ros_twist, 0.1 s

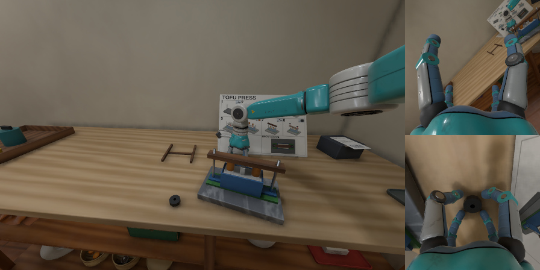R 504 -439 16, 0 0 -100, -9 -100 0, 47, tips 0 -30 123, 30 0 123, 0 30 123, -30 0 123. L 343 319 389, 59 -80 -7, -80 -59 5, 126, tips 0 73 123, 73 0 123, 0 -73 123, -73 0 123. Base. Head -31 24. Camera 155 -48 360, 78 -47 -41, -52 -85 0

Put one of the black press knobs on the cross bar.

right_twist: {linear: {x: 0.000, y: 0.000, z: 0.000}, angular: {x: 0.00, y: 0.00, z: 0.00}}
right_gripper: {position: 0.041}
right_thumb: {thumb_x: 0.000, thumb_y: 0.046, thumb_z: -0.001}
right_index: {index_x: -0.053, index_y: 0.000, index_z: -0.001}
right_middle: {middle_x: 0.000, middle_y: -0.036, middle_z: -0.003}
right_ring: {ring_x: 0.053, ring_y: 0.000, ring_z: -0.001}
left_twist: {linear: {x: 0.000, y: 0.000, z: 0.000}, angular: {x: 0.00, y: 0.00, z: 0.00}}
left_gripper: {position: 0.126}
left_thumb: {thumb_x: 0.000, thumb_y: 0.000, thumb_z: 0.000}
left_index: {index_x: 0.000, index_y: 0.000, index_z: 0.000}
left_middle: {middle_x: 0.000, middle_y: 0.000, middle_z: 0.000}
left_ring: {ring_x: 0.000, ring_y: 0.000, ring_z: 0.000}
cmd_vel: {linear: {x: 0.000, y: 0.000}, angular: {z: 0.00}}
head: {pan: 0.00, tilt: 0.00}
